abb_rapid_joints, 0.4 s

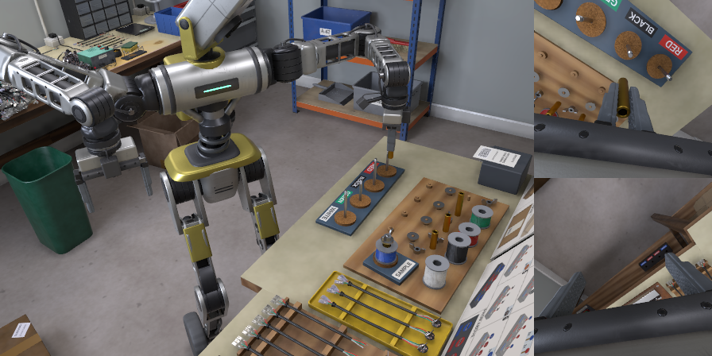R joints -13 127 21 117 -55 78 -145, 352 -305 291, 0 0 -100, 0 100 0, 110. L joints 98 103 -97 125 -92 91 -108, 280 430 164, 1 1 -100, -77 64 0, 14. Torso joints 419. Base. Camera 1229 -304 868, -77 29 -56, 39 92 -7
T_ROB_R: MoveAbsJ [-13.2,127.2,21.3,117.5,-55.4,77.9,-144.9], vmax, fine, tool0;
T_ROB_R: g_MoveTo 110.0;
T_ROB_L: MoveAbsJ [97.7,103.0,-96.6,124.8,-91.7,91.4,-108.2], vmax, fine, tool0;
T_ROB_L: g_MoveTo 14.4;
Set_torso [418.9];
Set_base [0.0,0.0,0.0];

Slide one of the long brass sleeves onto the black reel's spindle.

T_ROB_R: MoveAbsJ [-13.2,127.1,21.2,117.6,-55.6,77.7,-144.8], vmax, fine, tool0;
T_ROB_L: MoveAbsJ [97.5,106.1,-97.1,133.1,-91.6,91.4,-103.0], vmax, fine, tool0;
T_ROB_L: g_MoveTo 0.0;
Set_torso [419.9];
Set_base [0.1,0.0,0.0];
